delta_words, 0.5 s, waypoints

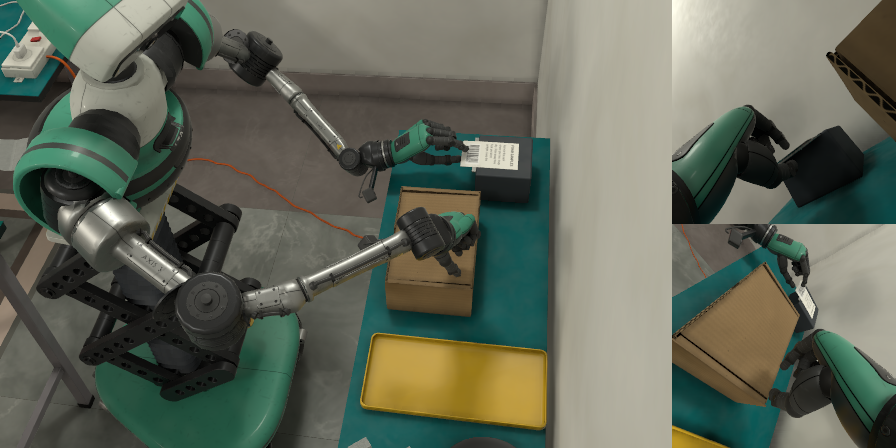R 112 1109 875, 33 94 -6, 17 0 99, 17, tips 15 25 124, 15 70 125, 7 44 74, -10 40 66, -21 39 59. L 149 1160 1195, 93 37 1, -37 93 6, 8, tips 15 -31 125, 15 -63 126, 6 -44 74, -10 -40 66, -22 -39 60. Base. Camera 1236, -7 75 66, 100 9 0

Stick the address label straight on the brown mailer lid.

R right 0 open 1t500500500i500500500m500500500r500500500l500500500 L right 13 down 1 near 3 close 8t500491500i501510500m500500499r500501500l501500500
